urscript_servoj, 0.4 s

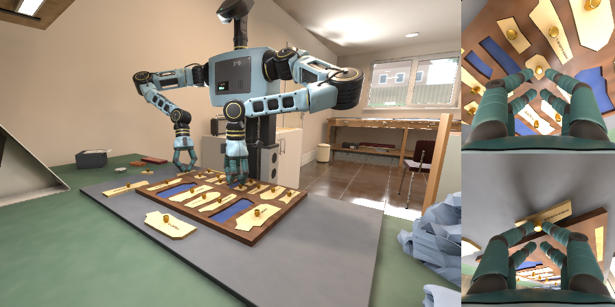R joints 83 43 -127 128 42 -48 -45, 320 -84 45, 17 27 -95, -86 51 0, 10, tips 18 -13 131, 19 13 132, -19 11 131, -19 -11 131. L joints 45 58 -76 122 -121 82 118, 348 194 61, -1 -1 -100, 58 81 -2, 16, tips 19 18 130, 19 -15 131, -19 -9 129, -19 11 129. Torso joints 765. Base. Camera 866 580 281, -77 -60 -20, -62 79 0
servoj([1.4517, 0.7555, -2.2238, 2.2425, 0.7258, -0.8345, -0.7833]) # right
rq_move(233) # right
set_thumb([0.018, -0.013, 0.131]) # right
set_index([0.019, 0.013, 0.132]) # right
set_middle([-0.019, 0.011, 0.131]) # right
set_ring([-0.019, -0.011, 0.131]) # right
servoj([0.7939, 1.0135, -1.3240, 2.1375, -2.1187, 1.4251, 2.0574]) # left
rq_move(218) # left
set_thumb([0.019, 0.018, 0.130]) # left
set_index([0.019, -0.015, 0.131]) # left
set_middle([-0.019, -0.009, 0.129]) # left
set_ring([-0.019, 0.011, 0.129]) # left
set_torso([0.765])
set_base([0.000, 0.000, 0.0000])

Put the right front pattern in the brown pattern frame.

servoj([1.5311, 0.7727, -2.1918, 2.3154, 0.8211, -0.8820, -0.8006]) # right
rq_move(255) # right
set_thumb([0.018, -0.004, 0.127]) # right
set_index([0.019, -0.005, 0.124]) # right
set_middle([-0.019, -0.005, 0.124]) # right
set_ring([-0.019, 0.004, 0.124]) # right
servoj([0.8942, 0.8834, -1.2819, 1.9013, -2.0406, 1.4233, 1.7566]) # left
rq_move(209) # left
set_thumb([0.019, 0.018, 0.131]) # left
set_index([0.019, -0.018, 0.132]) # left
set_middle([-0.019, -0.018, 0.131]) # left
set_ring([-0.019, 0.018, 0.131]) # left
set_base([0.000, 0.000, 0.0001])
